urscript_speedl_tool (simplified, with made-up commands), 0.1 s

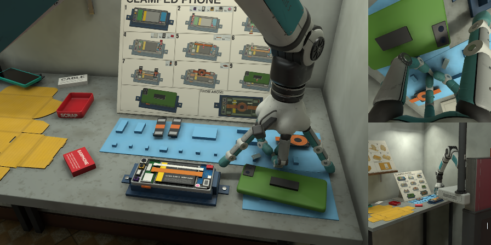R 171 476 546, -5 100 -3, 6 3 100, 15, tips 0 -15 132, 109 -35 133, 10 12 132, -10 13 133, -105 -34 136. Base. Camera 485, -2 57 82, 100 4 0

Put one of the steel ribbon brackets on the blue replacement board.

speedl(in_tool([0.000, -0.001, -0.010, 0.00, 0.00, 0.00]), a=5)
rq_move(235)
set_thumb([0.000, 0.000, 0.000])
set_index([0.000, 0.000, 0.000])
set_middle([0.000, 0.000, 0.000])
set_ring([0.000, 0.000, 0.000])
set_little([-0.014, -0.006, -0.016])
set_base([0.000, 0.000, 0.00])
